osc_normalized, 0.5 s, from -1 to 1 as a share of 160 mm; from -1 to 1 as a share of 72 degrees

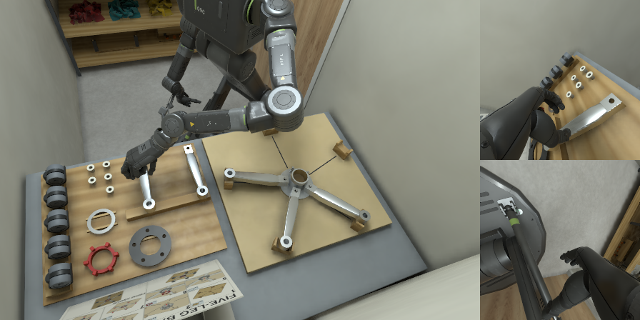R -42 -211 488, -65 53 -54, 3 -69 -72, 96, tips 15 -12 123, 21 106 124, 4 106 125, -12 107 122, -28 104 102. L 556 184 920, 21 10 -97, -86 50 -13, 38, tips 15 -20 125, 24 -73 126, 6 -73 125, -10 -40 66, -22 -39 60. Base. Camera 774 668 1776, -47 -29 -84, -66 75 11

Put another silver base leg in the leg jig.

[0.000, 0.000, 0.000, 0.000, 0.000, 0.000, -1.00, 0.000, 0.000, 0.000, 0.000, 0.000, 0.000, 0.000, 0.000, 0.000, 0.000, 0.000, 0.000, 0.000, 0.000, 0.000, -0.003, -0.004, -0.193, 0.000, 0.000, 0.000, 0.22, 0.000, -0.006, 0.000, 0.000, 0.000, 0.000, 0.000, 0.000, 0.000, 0.000, 0.000, 0.000, 0.000, 0.000, 0.000, 0.000, 0.000, 0.000]
